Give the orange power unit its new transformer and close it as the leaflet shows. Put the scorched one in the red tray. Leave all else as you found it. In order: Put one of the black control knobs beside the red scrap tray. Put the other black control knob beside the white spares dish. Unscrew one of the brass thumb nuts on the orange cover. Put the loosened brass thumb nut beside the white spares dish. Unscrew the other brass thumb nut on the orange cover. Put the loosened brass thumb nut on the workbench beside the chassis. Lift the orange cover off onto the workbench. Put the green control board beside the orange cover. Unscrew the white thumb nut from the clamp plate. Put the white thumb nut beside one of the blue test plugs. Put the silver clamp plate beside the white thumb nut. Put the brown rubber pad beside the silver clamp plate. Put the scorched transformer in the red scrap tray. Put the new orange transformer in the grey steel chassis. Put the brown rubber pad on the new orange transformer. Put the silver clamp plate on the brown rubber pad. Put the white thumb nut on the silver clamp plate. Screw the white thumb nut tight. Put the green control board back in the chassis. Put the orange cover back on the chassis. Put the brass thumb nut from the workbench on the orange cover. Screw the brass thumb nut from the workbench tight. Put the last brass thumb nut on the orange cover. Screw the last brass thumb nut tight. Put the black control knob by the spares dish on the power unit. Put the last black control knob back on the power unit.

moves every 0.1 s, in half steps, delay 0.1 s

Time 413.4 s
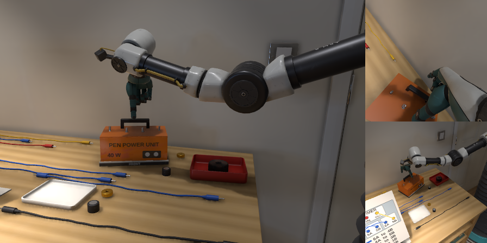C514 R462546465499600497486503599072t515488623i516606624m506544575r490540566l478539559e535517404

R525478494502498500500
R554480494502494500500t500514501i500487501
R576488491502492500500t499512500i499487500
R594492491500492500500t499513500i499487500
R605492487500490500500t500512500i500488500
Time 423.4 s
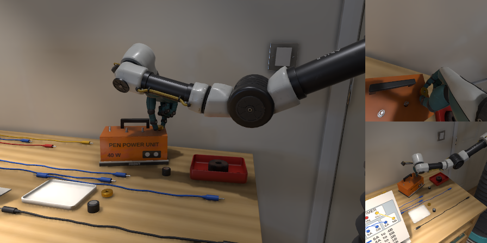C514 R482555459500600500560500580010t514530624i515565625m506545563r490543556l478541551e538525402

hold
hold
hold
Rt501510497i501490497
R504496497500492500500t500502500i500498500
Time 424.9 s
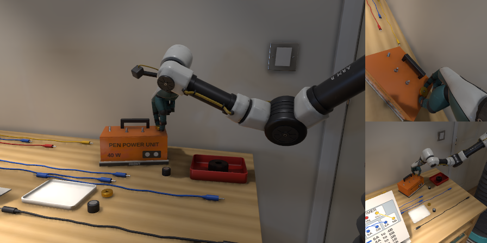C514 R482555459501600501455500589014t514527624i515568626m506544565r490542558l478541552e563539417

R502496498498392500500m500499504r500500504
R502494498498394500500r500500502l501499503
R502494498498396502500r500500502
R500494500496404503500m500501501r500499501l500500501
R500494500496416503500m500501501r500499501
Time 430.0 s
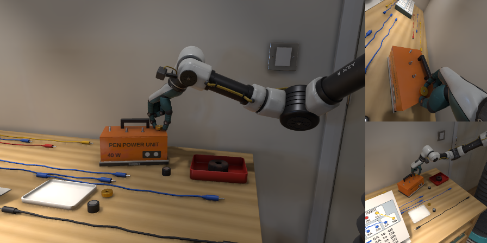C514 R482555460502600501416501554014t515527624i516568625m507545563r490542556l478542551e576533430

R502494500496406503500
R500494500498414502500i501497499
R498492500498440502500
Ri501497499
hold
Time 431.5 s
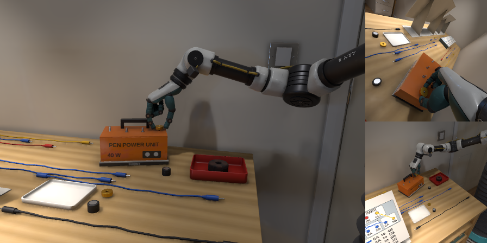C514 R482555460500600500401500489013t515527624i516567625m507545563r490542556l478542551e581520441

R504498499500504500500t500503500i499501500m500499512r500498510l501497509
R504496499500506500500t500504500i499501500
R502496498500510500500t500505500
R501496496500536500500t500501500i500497500
R501496496500568500500t500505498i501492498m500500498r500500498l500500498
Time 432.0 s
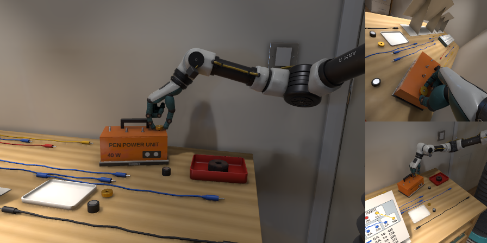C514 R482555460500600500400500493011t515530625i515569625m507543574r490540566l479539560e582520441

R501496496500590500500t501509497i501490498m500500497r500500497l501500497
R499496496500600500500t502510497i501490497m500500497
R499496496502606500500t502511497i501489497m500500497r500500497l501501497
R500496498502608500500t502513496i501488497m500500497r500500497
R500496498502606500500t503515495i502487496m500500497l500500498
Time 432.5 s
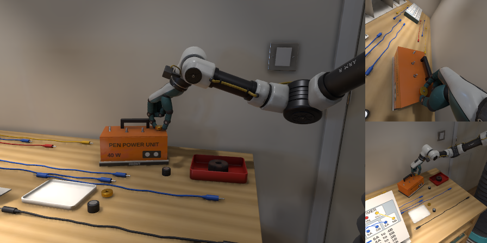C514 R482555460500600499420501560009t514530624i515566625m507544571r490540563l479539557e578532432

R500496498502606500500t503516495i502488497m500500497r500501497l500500498
R499496496502606498500m500500497l500500498
R499496496502606498500t504515496i501490497m500500497r500501497l500501498
R498496498502606498500
R498496498502604500500t505516495m500500497r500501498l500501498
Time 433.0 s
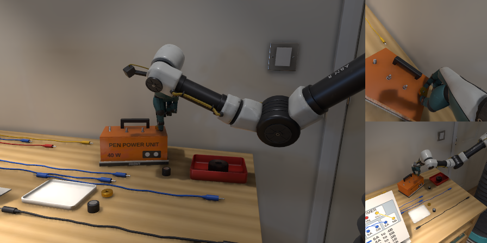C514 R482555460500600500496500600009t513530624i516565625m507544566r490541558l479540553e554538410

R498494498500590500500
R500494498500576500500
R500494500500566500500t506516495m500501499r500501499l500501499
R500494500500548500500
hold
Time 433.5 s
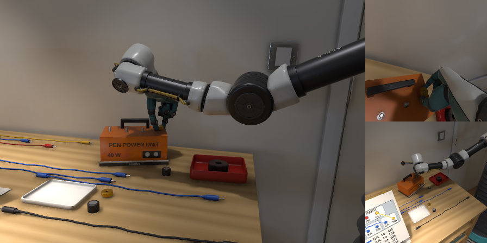C514 R482556459500600500563500577009t513530624i515565625m507544563r490542556l478541551e536521401

R502494502500506500500
R502494502
Rt507515496i502488497r500501500
Rt505510498i501492498
R502494502500496500500t501502500i500498500r499500500
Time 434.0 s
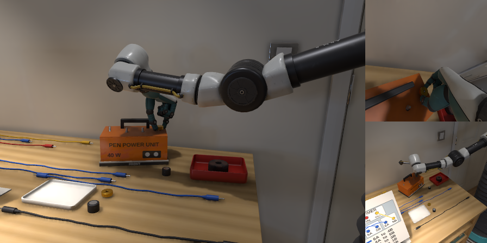C514 R482555459501600500571499570010t513531624i515566625m507545562r490543556l478542551e533516401

R502496502500488500500t500499500i500501500r500499500
R502496500498464500500t500499500i500502500
R504496499498444500500
R506496497498428500500
R506496497500414500500t500501499i500498500
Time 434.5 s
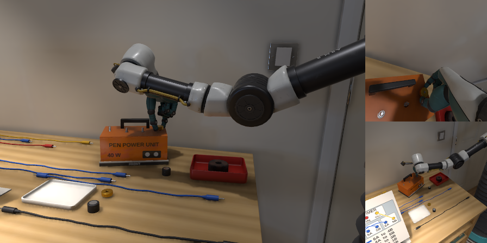C514 R482555460500600500551500586014t513527624i515568625m507545562r490542556l478542551e538524402

R506496499500400500500
R504496499500388500500
R504496499498380500500
R502496500498376500500t500502500
R502496498498376502500
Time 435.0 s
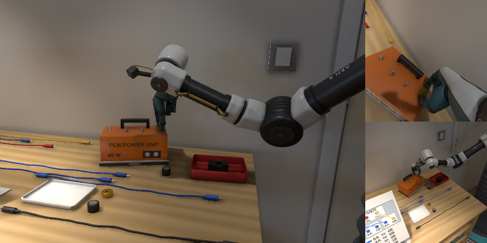C514 R482555460501600500465500594013t513528624i515566625m507545562r490542556l478542551e560539414

R501496496498378502500t500502500
R501496496498380500500
R501494496496390501500
R500494498496402503500t500499500
R500492498496414503500t500499500i501496499
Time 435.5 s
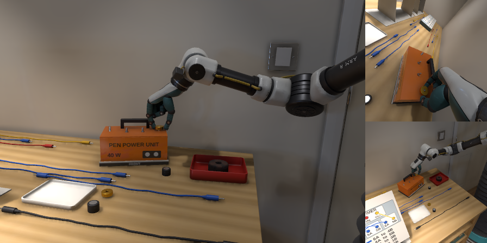C514 R483556460502600501403501523012t513529624i514569625m507545562r490542556l478542551e582526438

R500492500497444505500i501495499
hold
R502496500i501496499
R502496498500500500500
Ri500496499
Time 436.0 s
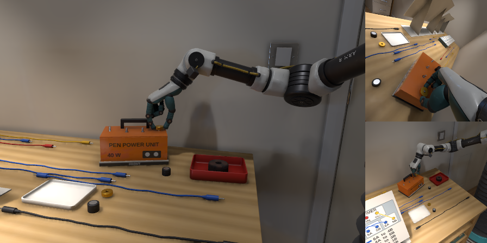C514 R482555460500600500400500491012t513528624i515567625m507545562r490542556l478542551e582520441

Ri500496499
Ri500496499
R504496499500502500500t503503500i501497500m499499511r500498510l501497508
R504496499500504500500t503508499i501493499m499499509r500499507l501497507
R504496499500506500500t503512497i502488497m500500503r500500502l501499502
R504496497500506500500m500500497
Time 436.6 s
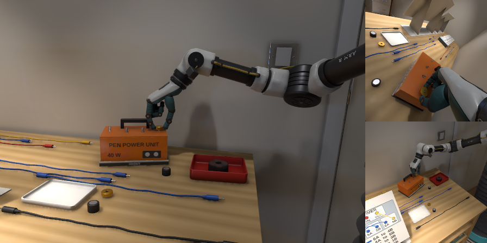C514 R482555460500600500400500492010t514530624i515567625m506543570r490540563l479539557e582520441

R502496498500522500500t501512497i502486496r500500497
R502496498500552500500i502485496m500500497r499500497l500501498
R504496497500582500500m500500497l500501498
R504496497500604500500t501513496m500500497r500501497l500501498
R502496498502616500500i502485495m500501498l500501498
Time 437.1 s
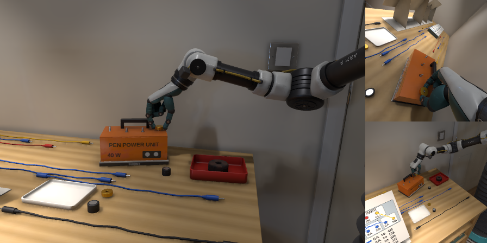C514 R482555460500600500403500522009t514531624i516566625m506544566r490541559l478541553e583523439

R500496498502622500500m500501498
R500496498502622500500m500501499r500501499
R502496498502624498500
R502496498502622498500
R502496498502620498500
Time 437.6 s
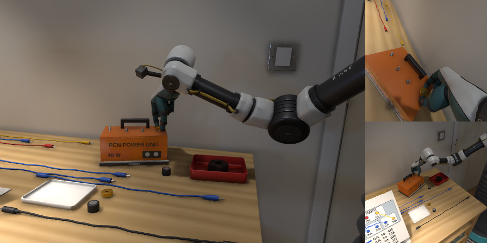C514 R482556460499600499466500594010t513529624i516564624m506545563r490542556l478542551e563539417

R502494498502612498500t503515496i501487497
R502494498502598498500
R502494498502582500500
R502496498502574500500
R502496498500554500500
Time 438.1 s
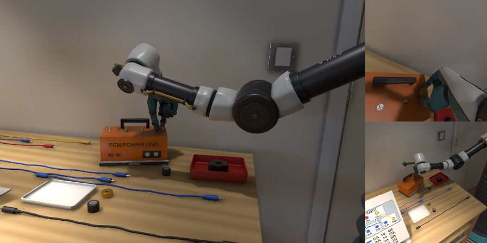C514 R482555460500600500551500586010t512529624i515564625m506545563r490542556l478542551e540526403

R502494498500526500500
hold
hold
R504496497500498500500t502510498i501491498
R504496497500492500500t500502500i500498500
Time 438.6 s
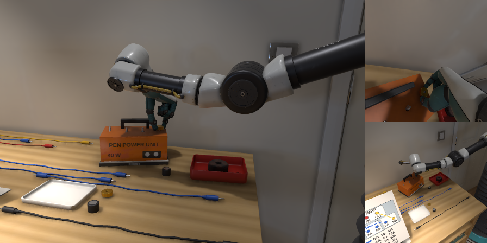C514 R482555460500600500570500572010t512530624i515565625m506545563r490542556l478542551e534517401

R504496497500468500500t500498500i500501500
R506496497500444500500t500497500i500502500
R506496497500426500500
R506496497500410500500i500501500
R504496499500396500500t501499500m500499503r500499502l500499501
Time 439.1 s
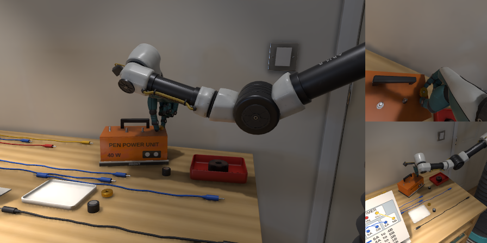C514 R482555459500600500537500593015t512526624i515567626m506545563r490542556l478542551e542529403

R504496497500386500500t502499500m500500506r500499504l500499504
R504494499500382502500l500499503
R502496498498378502500m500500503r500499506l501499505
R502496498498376500500t501500500m500500502l501499504
R501494496498378500500m500500502r500499504l501499504
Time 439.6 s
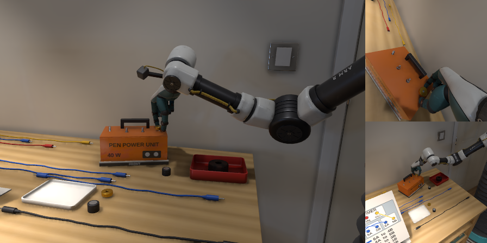C514 R482556460501600501444500583016t514525624i515568626m506544569r490541563l479540556e567539420

R501494496498380500500m500500502l500500502
R502492498496392503500m500500502r500500502l500500501
R500492500496404503500m500500502
R500492502496422503500m500500502
R500494500498452502500i500498499m500500502
